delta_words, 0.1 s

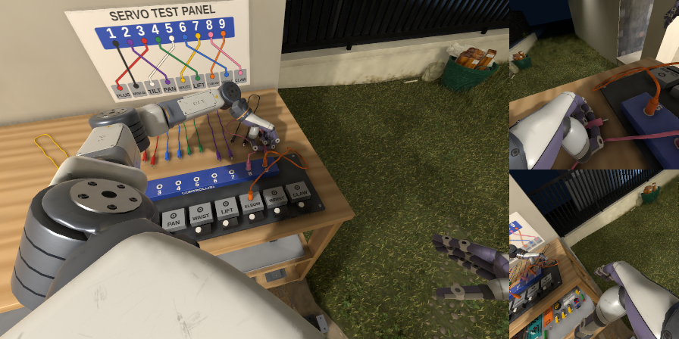R 351 419 120, -76 53 37, 51 15 85, 96, tips 15 -12 123, 21 106 124, 4 106 125, -13 107 122, -28 104 102. L 37 530 528, 10 88 -46, -98 0 -21, 2, tips 18 -34 105, 19 -58 107, 6 -44 73, -10 -40 66, -21 -39 59. Base. Head 40 50. Camera 525, 0 77 64, 100 0 0

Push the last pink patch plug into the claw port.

R away 1 tipaway 0t500500500 L left 1 down 3 tipaway 0 close 2t501487495i503511494m500500498r500500497l501500497 B500500500 E499500
